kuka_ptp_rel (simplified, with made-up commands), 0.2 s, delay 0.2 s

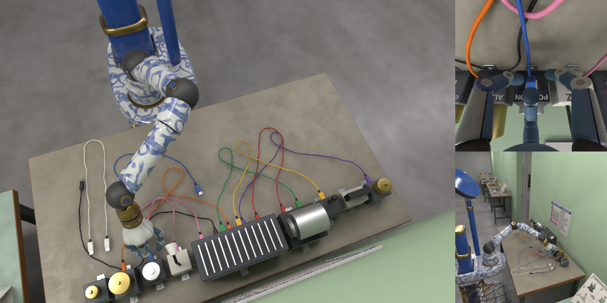R joints 153 -60 106 88 89 60 -125, 692 -138 45, 55 0 -84, 42 87 28, 36, tips 0 -22 142, 30 17 147, 18 -11 95. Torso joints 403. Base. Camera 861 31 1086, -37 15 -92, 34 94 2

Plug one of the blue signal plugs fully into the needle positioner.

PTP_REL {A1 -0.75, A2 1.13, A3 -0.94, A4 0.82, A5 -0.96, A6 0.58, A7 0.09}
GRIP(34.7)
